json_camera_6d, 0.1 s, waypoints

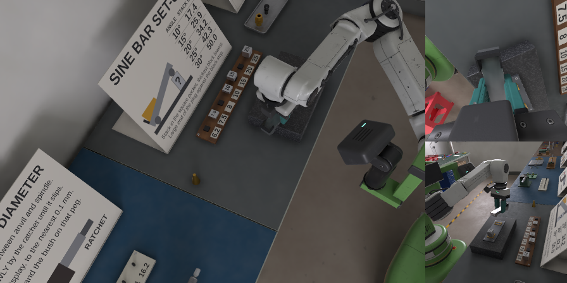R 179 -74 1229, 19 32 93, -75 -57 35, 30. Camera 1175, -7 -45 -89
{"arm": {"position": [0.179, -0.074, 1.229], "rotation": [-0.637, 0.759, -0.136, -0.748, -0.565, 0.348], "gripper": 0.030}}

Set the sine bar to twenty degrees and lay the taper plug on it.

{"arm": {"position": [0.213, -0.154, 1.263], "rotation": [-0.424, 0.904, -0.064, -0.879, -0.393, 0.271], "gripper": 0.000}}
